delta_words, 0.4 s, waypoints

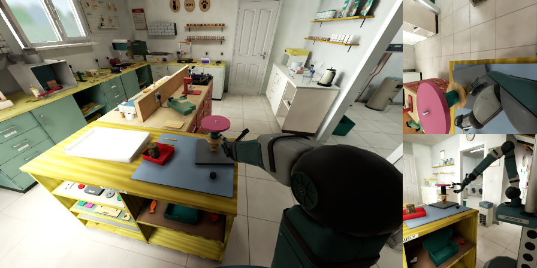R 108 474 598, -42 8 90, 42 90 11, 60, tips 15 9 124, 21 84 125, 4 84 125. Base. Head 0 36. Camera 1537, 0 59 81, 100 0 0

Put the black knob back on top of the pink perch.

R left 7 down 29 near 17 tipnear 1 ccw 18 tipright 23 open 1t500500500i500500500m500500500 B500500500
